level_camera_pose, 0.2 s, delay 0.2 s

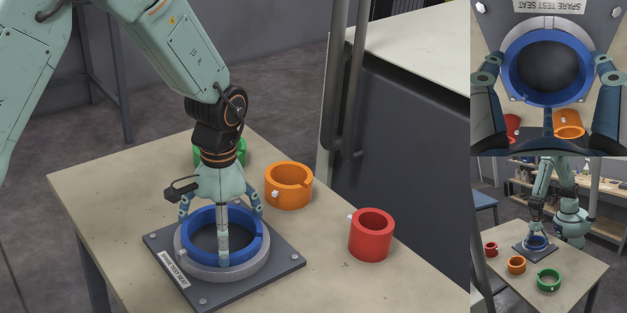R -27 630 721, 1 100 0, -7 0 100, 140, tips 0 -80 147, 67 37 147, -68 37 147. Camera 1539, 0 55 83, 100 0 0
R493657430501600500493500600140t500500500i500500500m500500500

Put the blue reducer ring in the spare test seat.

R493659430501600500493500600125t500537504i449470499m551471499
